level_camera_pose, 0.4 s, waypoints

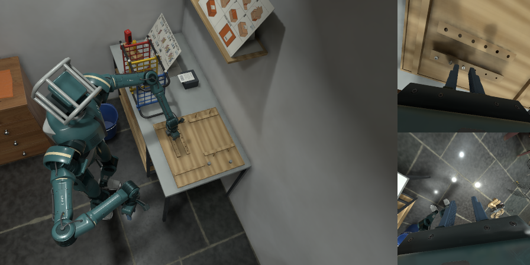R -121 1488 376, -1 96 -27, -28 -26 -93, 36. L 76 1781 978, 10 99 6, 52 0 -85, 24. Base. Camera 1854, 12 86 50, 99 -14 0
R470872344499596473472474407036 L519945494510599506552500415024 B500500500

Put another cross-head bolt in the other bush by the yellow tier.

L519952494
